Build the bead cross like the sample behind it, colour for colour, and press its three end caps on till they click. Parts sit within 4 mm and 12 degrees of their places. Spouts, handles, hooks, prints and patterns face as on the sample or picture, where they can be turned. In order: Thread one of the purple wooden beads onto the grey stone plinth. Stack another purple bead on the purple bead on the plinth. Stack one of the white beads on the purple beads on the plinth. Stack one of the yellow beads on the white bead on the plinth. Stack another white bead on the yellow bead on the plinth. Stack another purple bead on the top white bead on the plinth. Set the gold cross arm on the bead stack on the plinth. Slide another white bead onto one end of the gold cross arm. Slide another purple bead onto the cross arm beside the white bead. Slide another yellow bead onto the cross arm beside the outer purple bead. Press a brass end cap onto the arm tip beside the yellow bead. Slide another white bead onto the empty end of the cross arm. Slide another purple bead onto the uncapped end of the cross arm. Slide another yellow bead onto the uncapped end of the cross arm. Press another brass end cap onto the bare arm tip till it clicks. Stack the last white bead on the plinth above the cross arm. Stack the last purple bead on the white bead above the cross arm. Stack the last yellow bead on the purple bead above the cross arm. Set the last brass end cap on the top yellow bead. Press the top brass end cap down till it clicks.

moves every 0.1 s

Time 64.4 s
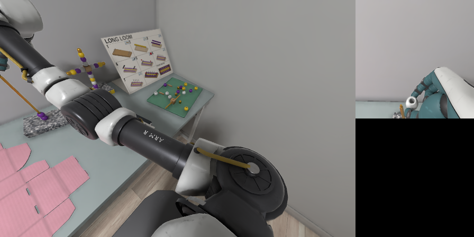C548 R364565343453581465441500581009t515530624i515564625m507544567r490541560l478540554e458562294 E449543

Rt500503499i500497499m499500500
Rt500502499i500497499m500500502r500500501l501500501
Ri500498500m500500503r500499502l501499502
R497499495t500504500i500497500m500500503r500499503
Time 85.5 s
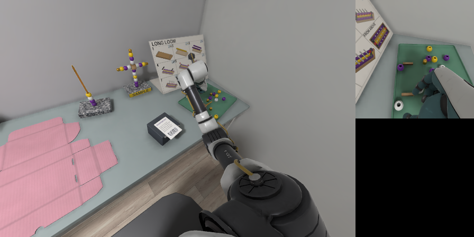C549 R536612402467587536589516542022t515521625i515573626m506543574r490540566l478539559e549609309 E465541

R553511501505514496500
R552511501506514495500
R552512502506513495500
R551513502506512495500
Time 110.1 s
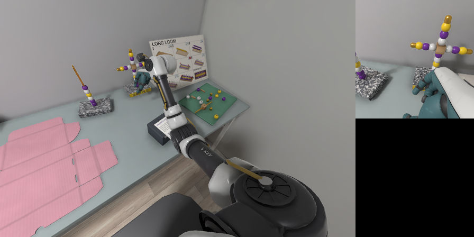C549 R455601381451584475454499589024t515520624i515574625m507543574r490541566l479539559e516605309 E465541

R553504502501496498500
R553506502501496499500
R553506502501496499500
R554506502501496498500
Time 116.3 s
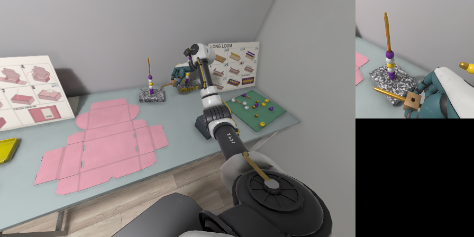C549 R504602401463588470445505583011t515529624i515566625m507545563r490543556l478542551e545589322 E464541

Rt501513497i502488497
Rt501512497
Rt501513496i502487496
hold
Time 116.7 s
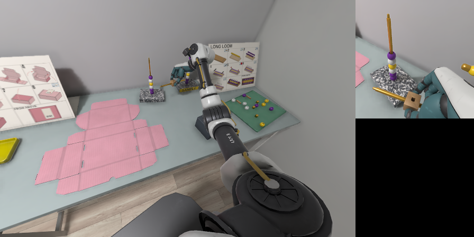C549 R503602401464588471445505583011t515529624i515566625m507545563r490543556l478542551e545589322 E465541

Rt501511497i502488497
Rt501512497
R495492499500502500500t502515496i502486496
R489483500501505500500i502485496
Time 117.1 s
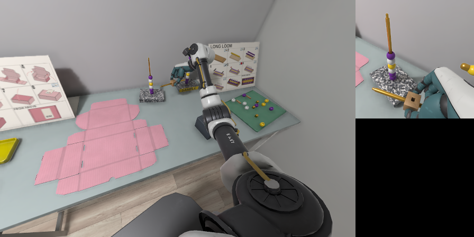C549 R502601401463588471446505584011t515529624i516566625m507545563r490543556l478542551e545589322 E465541

R480471503502509500500
R473461505502513500500
R469455505502515500500
R468454505502516500500t501513496i501487496
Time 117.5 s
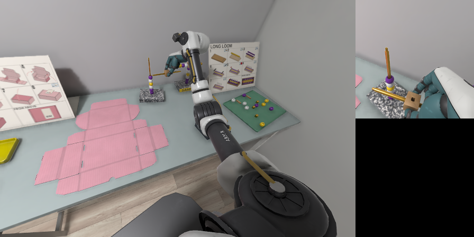C549 R492587404459589480461503592011t515529624i516566625m507545563r490543556l478542551e534585324 E465541

R468454506502516500500t501512497i501488497
R469456506502515500500t501511497
R474462504502513500500i501489497
R481472503501509500500t501510497
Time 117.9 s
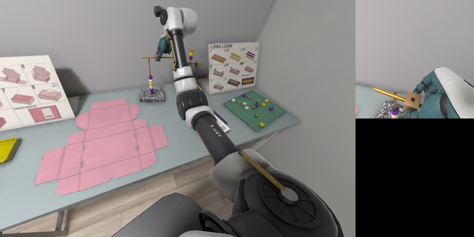C549 R480570407456589490480501598011t515529624i515566625m507545563r490543556l478542551e517574324 E465541

R489483501501505500500t501509498i501490498
hold
R500498498500501500500
Rt501509498i502491497
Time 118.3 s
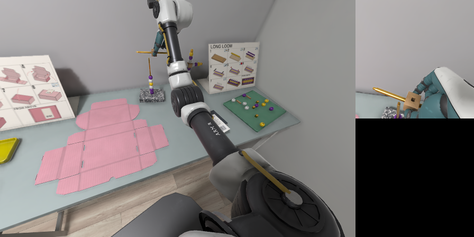C549 R476565408455589494487500599012t515529624i515566626m507545563r490543556l478542551e514571324 E465541

Rt501506499i501494498
R495498498t501505499i501495499m500500502r500499501l500500501
R487500497t501507498i501493498r500499502l501499502
R483502497t501512497i502489497
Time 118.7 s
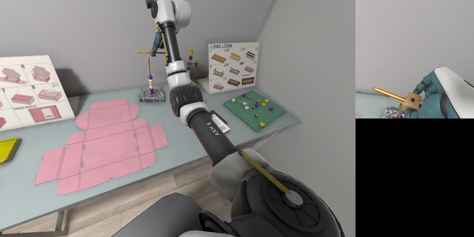C549 R474565408455589494488500599012t515528624i515567625m507545564r490543557l478542552e512570323 E465541

R484505497r499500500l501500500
R490507497t501513497i502488497m500500499r500501499l500501499
R496509497t501515496i501486496
R499511498
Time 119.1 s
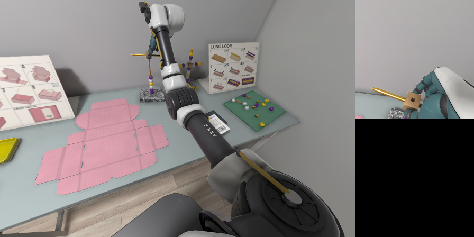C549 R469569408455589494487500599011t515529624i516566625m507545564r490543557l478542551e510573322 E465541

R500515498i502486496r500500499
R500523498t501513496i502487496m500501499
R500531498t501512497i502488497
R500534499
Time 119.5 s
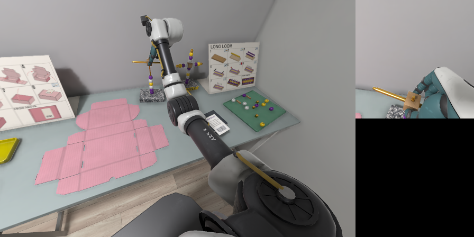C549 R469580408455589494487500599012t515529624i515566625m507545563r490543556l478542551e512581321 E465541

R500533499
R500526498
R500518498t501511497i501489497
R500509498
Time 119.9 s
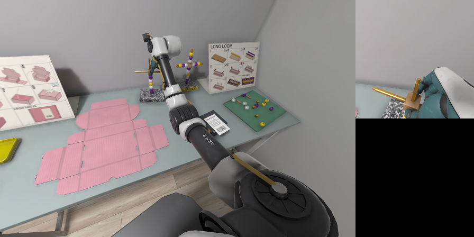C549 R469591408455589494488500599012t515529624i515566625m507546563r490543556l478542551e514588318 E465541

R500502498t501510498i501490498
hold
hold
Rt501508498i502492498
Rt501504499i501496499
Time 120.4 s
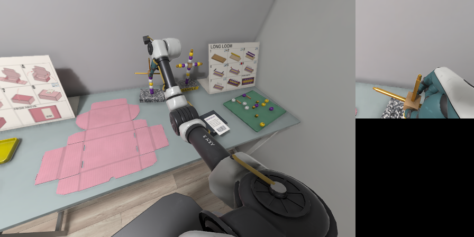C549 R469593408455589494488500599012t515529625i515566626m507546563r490543556l478542551e514589318 E465541

Rt500499500i500501500
Rt500498500i499502500
Rt500496500i500504500
Rt500492500i500507500m500499503r500499502l500499502
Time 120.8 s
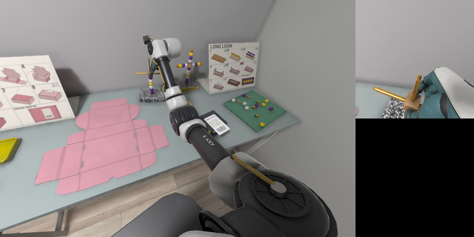C549 R469593408455589494488500599016t515526625i515569626m507546563r490543556l478542551e514589318 E465541

Rt500494500i500505500m500498507r500497504l501498503
Ri500502500m500498507r500498506l501498506
Rm499499507r500499503l500500504
R505495499m499500505r500500502l500500503
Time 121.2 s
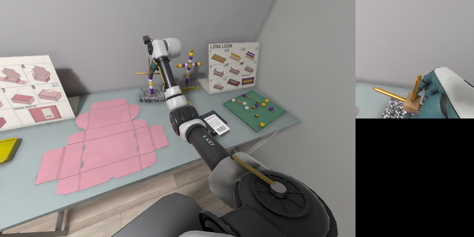C549 R469593408455589494488500599023t515521625i515573626m507543570r490541562l479540556e514589318 E465541

R514489500r500500502l500500502
R525483501500501500500m500500502
R533482500501504500500r500500502
R538487498501509500500r500500502l500500501
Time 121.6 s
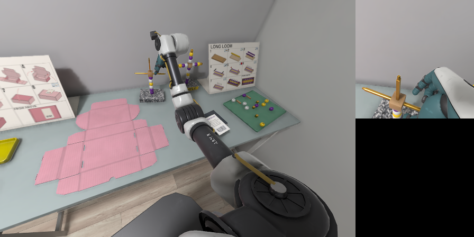C549 R479588409455589496490500600023t515520625i515573626m506543573r490540564l478540558e520589320 E465541

R541495495501514501500r500500502
R541500494501517501500r500500502
R541502493501519501500l501499501
R541503493501519500500
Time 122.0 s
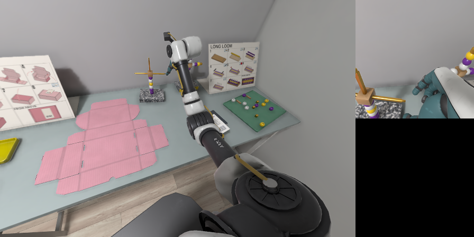C549 R497588407454588509515498599023t515520625i515573626m506543574r490540566l478540559e532597318 E465541

R541504493501519500500
R541504493502518501500
R540505492502518501500
R540505492501519500500
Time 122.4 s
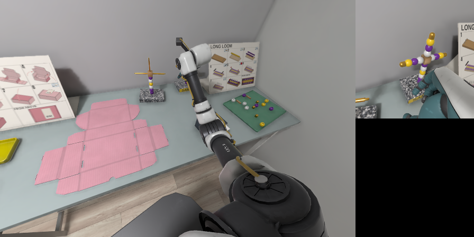C549 R513590406457588522538496592023t515520625i515573626m506543574r490540566l479539560e546603314 E465541

R540505492501519500500
R540506493501518501500
R540507493501518501500
R540506492501519500500
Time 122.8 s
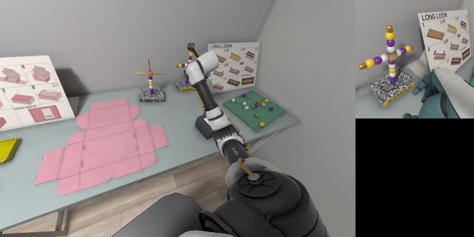C549 R533594403465586536565495576023t515520625i515573626m506543574r490540566l479539560e561605310 E465541

R539506492501519500500
R539507493501518501500
R539507493502518501500
R539508492502519500500
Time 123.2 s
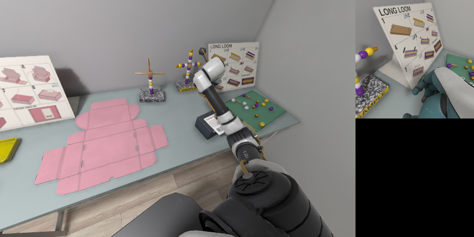C549 R550598401475585546584495554023t515520625i515573626m506543574r490540566l479539560e575602305 E465541

R539509492501519500500
R539509493501519501500
R539508493501519501500
R539509492501519501500
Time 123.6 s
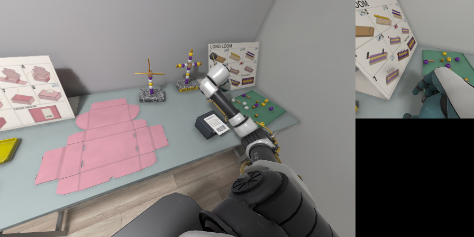C549 R568602399489584553596495528023t515520625i515573626m506543574r490540566l479539560e586596301 E465541

R538509492501519500500
R538510492501519500500
R538511493502519501500
R539511493502519501500
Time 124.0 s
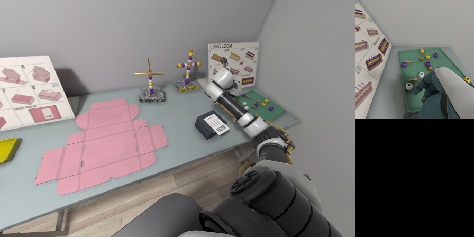C549 R583607397502583556600495504023t515520625i515573626m506543574r490540566l479539560e592591299 E465541

R539511493501519500500
R538512493501519500500
R536513493501518501500
R537513493501519501500
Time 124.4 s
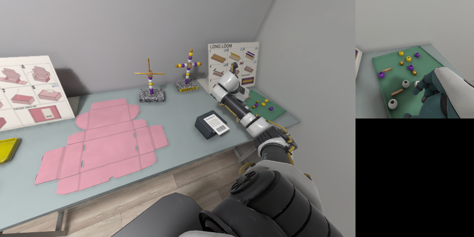C549 R602614394518582554596497472023t515520625i515573626m506543574r490540566l479539560e592591299 E465541

R537513493502519501500
R536515494502519500500
R536516494501519500500
R530519494501516500500
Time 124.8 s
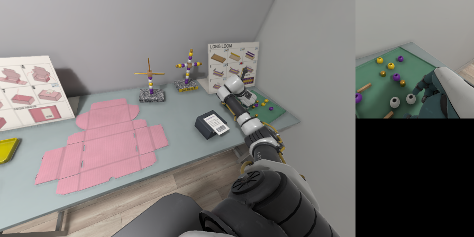C549 R619621392532581549584499446023t515520625i515573626m506543574r490540566l479539560e585595302 E465541

R522520495501512500500
R514521496501508500500
R505519497
R500513498
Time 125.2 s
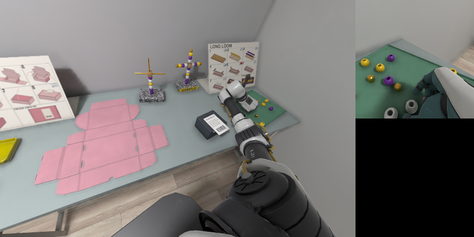C549 R626630391537581545577500436023t515520625i515573626m506543574r490540566l479539560e579598305 E465541

R499504498
hold
hold
R500498498t500502500i500498500
Rt500505500i500494500
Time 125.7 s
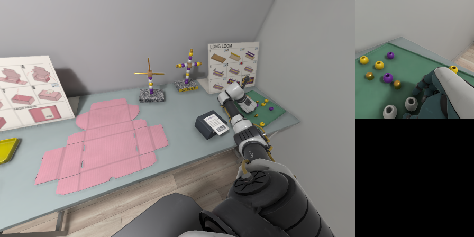C549 R626632391538581545577500436022t515521625i515573626m506543574r490540566l479539560e578599305 E465541

hold
Rt500506500i500494500
Rt500505500i500495500
Rt500505499i501494499
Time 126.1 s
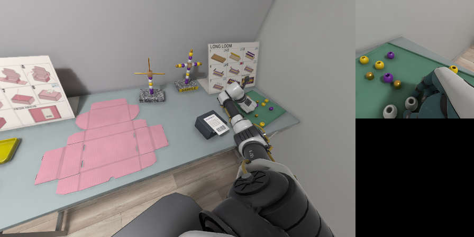C549 R626632391537581545577500436014t516526625i515567626m506543574r490540566l479539560e578599305 E465541

Rt500515496i502484496m500501498r500500498l500500498
R500491498t499502500i500499500m500501501r499500500l500501500
R499481498t500501500i500499500
R497472499498497498500t501505499i500495499m500500501r500500499l500501500
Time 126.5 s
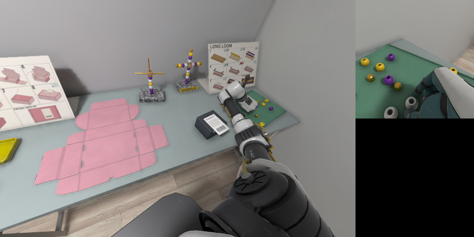C549 R626630391538581545577500436011t515528624i516564626m506544573r490540565l479539559e580597305 E465541

R494469500494493496500t502508498i501492498m500500497r500500497l500500497
R491469501492490494500t501505498i501494498
R489471503491488493500t500504499m500500497r500500497l500500498
R487474503490487492500t500503499i500496499m500500497r500501498l500500498
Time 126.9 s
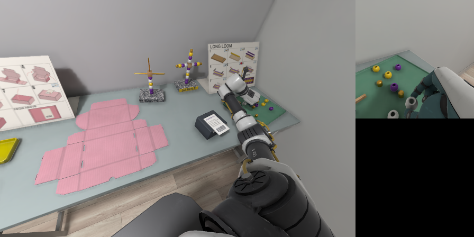C549 R623618392538582542583489446010t516529624i516563625m506544571r490540563l478540557e581595306 E465541

R486475504490487492500t500505499i500496499
R486476504490488493500t501509498i501492498m500500497r500501498l501500498
R485476504490488493500i501492498m500500497r500501497l501501498
R485477504490487492500t501507499i501493498m500500497
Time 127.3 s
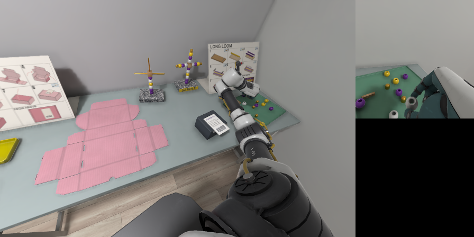C549 R616607394540584536590471468010t515529624i516563625m506544568r490541560l479540554e579596307 E465541

R485477504490487492500t501506499
R484477505490487492500t501505499i501495499
R483477505490487493500t501504499i500496499m500500501r500500501
R483478505490488493500i500497499m500500502l500499501
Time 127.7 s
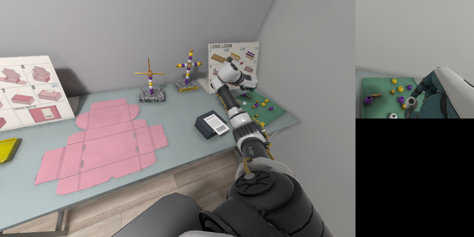C549 R610598397543585531590457492010t516528624i516563625m506544566r490542559l479541553e576596308 E465541

R484478505490488492500t500503500m500500503r500499502l500499502
R483478505490487492500t500502500i500497500m500500503r500499503l500499503
R483478504490487493500t500503500m500500503
R484478504491488493500i500496499
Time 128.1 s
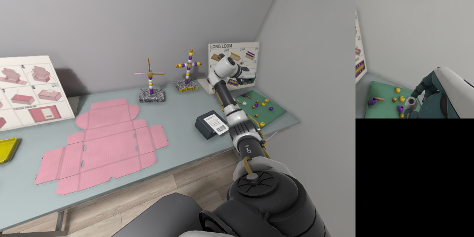C549 R604590399547584526585448513011t515528625i515564626m507544569r490541562l478540556e573596311 E465541

R485479504491488493500i500497499
R488483503492490494500t500503499
R491487502495493496500t500502499m500500501r500500501l501500501
R495492501497496498500i500498499
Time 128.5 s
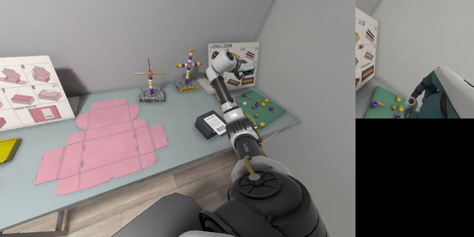C549 R598583401551583523576444532011t515528625i515564626m507544570r490541563l478540557e570595312 E465541

R498496499i500498500m500500502r500500501
Rr500500501l500500501
R500498498t500503500i500497500
hold
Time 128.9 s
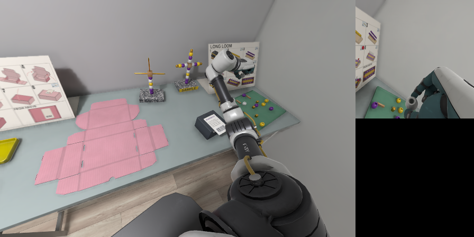C549 R597582401551583523575444535011t515528624i515564626m507544572r490541564l479539558e570595313 E465541

Rt500502500 B502504506
Ri500498499 B506514520
B510528537
B514539552
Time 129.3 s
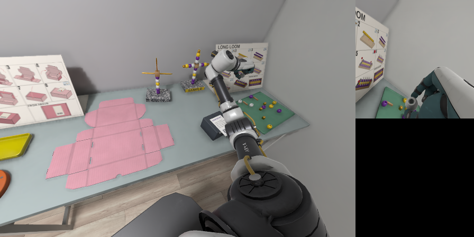C549 R596583401551583523575444535011t515528625i515564626m507544572r490541564l479539558e566595312 E464541

B517545560
B517545560
Rr500500501 B514540553
B510529540
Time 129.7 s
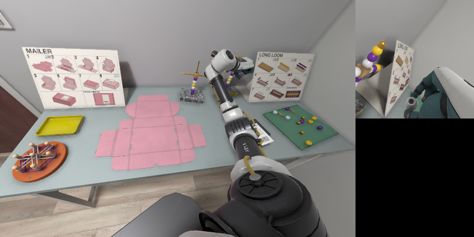C549 R597581401552582523574443535011t515528625i515564626m507544573r490541564l479539558e567595313 E465541

B506515522
hold
hold
Rm500500501
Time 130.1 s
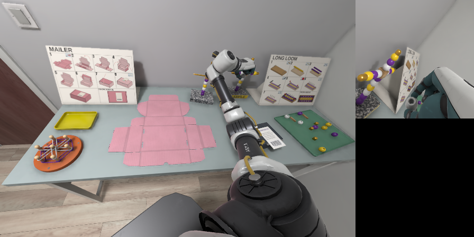C549 R598582402551583523575444535011t515528625i515564626m507544573r490541565l479539558e570595312 E465541

hold
hold
hold
hold
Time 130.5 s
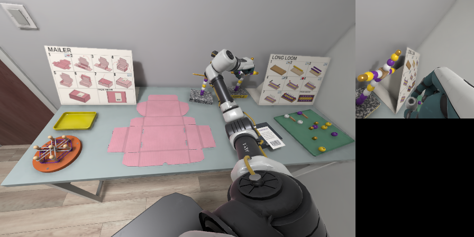C549 R597582401552582523575443535011t515528625i515564626m507544573r490541565l479539558e570595313 E465541

hold
hold
R498498498
R488498499499499497500
